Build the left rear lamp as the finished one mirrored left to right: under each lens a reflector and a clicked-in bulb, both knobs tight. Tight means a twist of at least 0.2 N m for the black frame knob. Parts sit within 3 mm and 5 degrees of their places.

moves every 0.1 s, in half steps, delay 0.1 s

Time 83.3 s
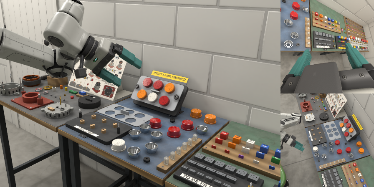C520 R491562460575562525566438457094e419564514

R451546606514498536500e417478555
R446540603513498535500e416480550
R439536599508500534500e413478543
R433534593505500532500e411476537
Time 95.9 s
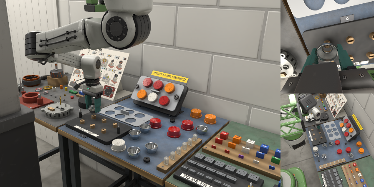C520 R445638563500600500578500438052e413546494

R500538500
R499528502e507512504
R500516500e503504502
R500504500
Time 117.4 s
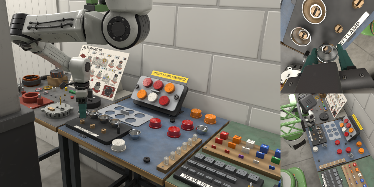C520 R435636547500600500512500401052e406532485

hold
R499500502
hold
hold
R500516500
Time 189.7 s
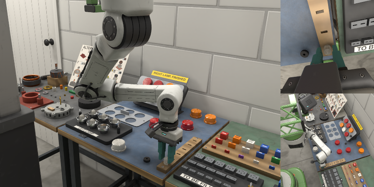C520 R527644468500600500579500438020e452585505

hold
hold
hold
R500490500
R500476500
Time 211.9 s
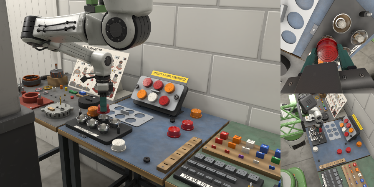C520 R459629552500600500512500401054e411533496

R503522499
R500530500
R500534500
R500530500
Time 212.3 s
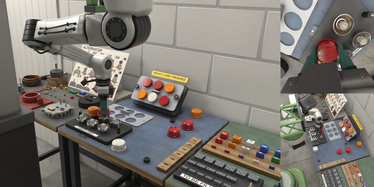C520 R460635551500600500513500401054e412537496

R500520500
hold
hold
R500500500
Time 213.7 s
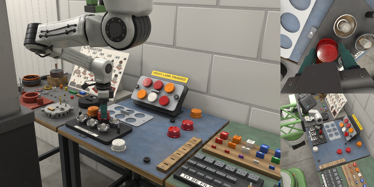C520 R460637551500600500512500401063e413538496

R531458494
R560462485500500500508
R587482478
R603502475
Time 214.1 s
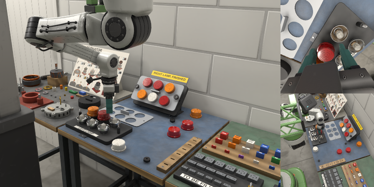C520 R471630549500600500512500401065e415534501

R612514473e548520558
R613516472e557524562
R612514473e561528560
R612514473e568534557
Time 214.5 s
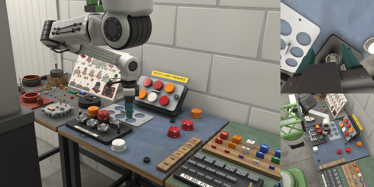C520 R495633543500600500512500401071e426539513

R612514473e572532555
R610514472
R610514472
R610516472
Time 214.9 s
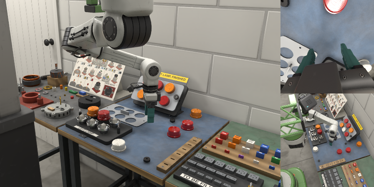C520 R519636537500600500512500401071e443547524

R606514475
R597512478e587526532
R572508483e567516523
R544506488
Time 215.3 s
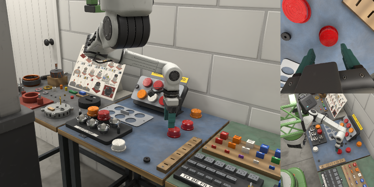C520 R539639532500600500512500401071e461553531

R521502494
hold
hold
hold
R499508502
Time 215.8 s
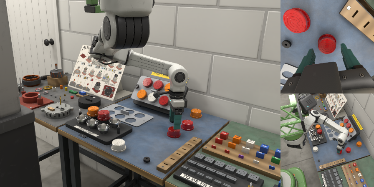C520 R542639531500600500512500401071e463554532

R499520502
R498534499
R498538499
R500532500
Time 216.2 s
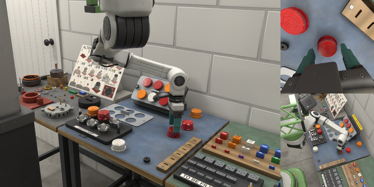C520 R541646532500600500512500401071e464558531

R500520500
R500510500
hold
hold
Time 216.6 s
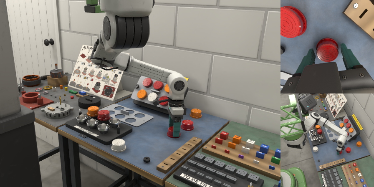C520 R542648532500600500512500401071e464559530

R500498500500500500479
hold
hold
hold
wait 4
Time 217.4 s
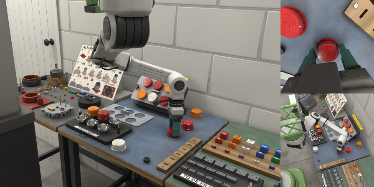C520 R542648532500600500512500401056e464559530

hold
hold
R500498500500500500496
R500484500
R498466499
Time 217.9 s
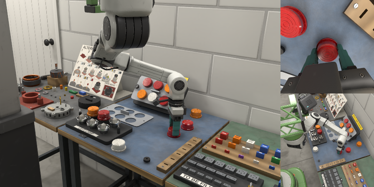C520 R542647532500600500512500401053e464559530

R493438500e486462510
R484418502e474450509
R458418506e451444501
R432434508
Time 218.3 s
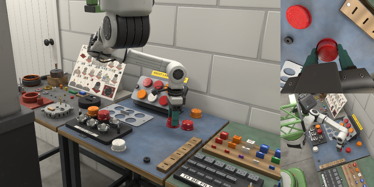C520 R537632532500600500512500401053e458549531

R411460511
R401484511
R397500511
R396504512e417476447
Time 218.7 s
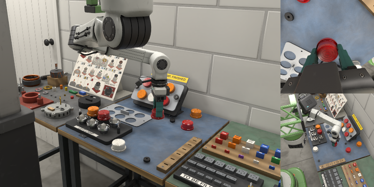C520 R517627535500600500512500401053e439543523

R396506512e424474445
R395506514e426472441
R393506513
R396504512
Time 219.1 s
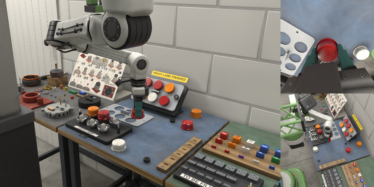C520 R494628538500600500512500401053e423537510

R404504511
R414504510
R437502508
R461500505
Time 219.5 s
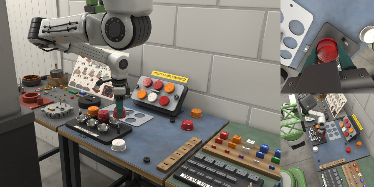C520 R476629540500600500512500401053e414534499

R482500502
R494500501
hold
hold
R502510501
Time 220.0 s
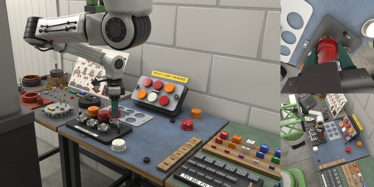C520 R474629540500600500512500401053e413534498

R502520501
R500530500
R500534500
R501530498
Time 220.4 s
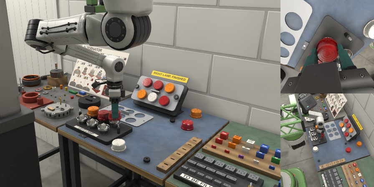C520 R474634541500600500512500401053e414538498

R501520498
hold
R500502500
hold
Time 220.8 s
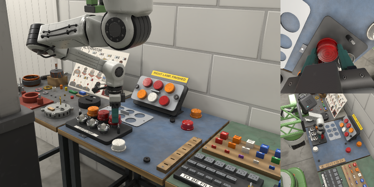C520 R474638540500600500512500401053e414540498

hold
R500500500500500500510
R500500500500500500509
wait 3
R500500500
R500492500e499490502
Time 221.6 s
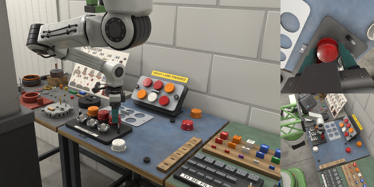C520 R474638540500600500512500401062e414540498

R500476500e498478503
R513462502
R535456504
R563466506500500500508
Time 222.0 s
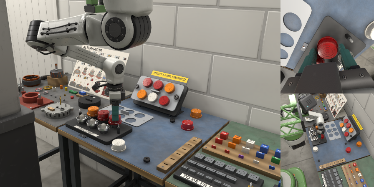C520 R476632541500600500512500401062e415536501

R587490510
R602508510
R605512512
R603512511e577526565
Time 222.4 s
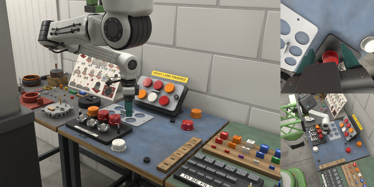C520 R495631543500600500512500401070e427540514

R603514511e582526562
R605514512e585526557
R603512511e587526551
R605512512e590524546
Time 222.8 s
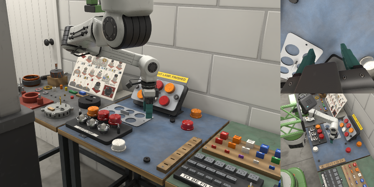C520 R517634545500600500512500401070e445546526

R603512511
R604512509
R605512512
R600512512
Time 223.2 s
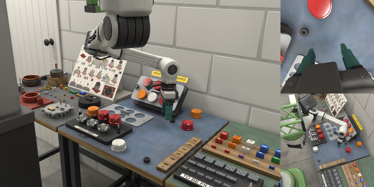C520 R539636548500600500512500401070e466551533

R592512511e590512517
R575510507e574506511
R552506506
R528502504
